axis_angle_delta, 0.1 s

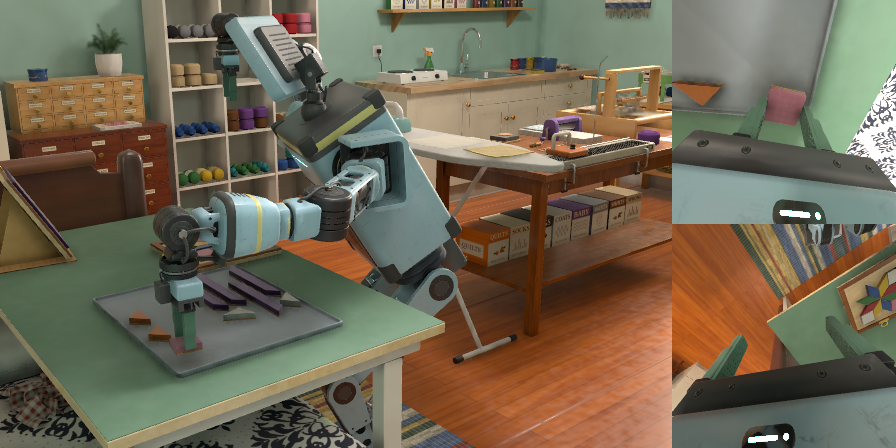R 293 -403 1196, 0 0 -100, 0 100 0, 110. L 556 612 875, 0 0 -100, -21 98 1, 47. Base. Camera 646 1889 1455, -28 -92 -28, -96 29 -1

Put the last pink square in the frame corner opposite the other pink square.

right position: 0.0 0.0 0.0
left position: -1.2 -4.4 2.1; rotation: -0.12 0.09 0.99 0.5; gripper: 4.5
base: 0.0 0.0 0.0
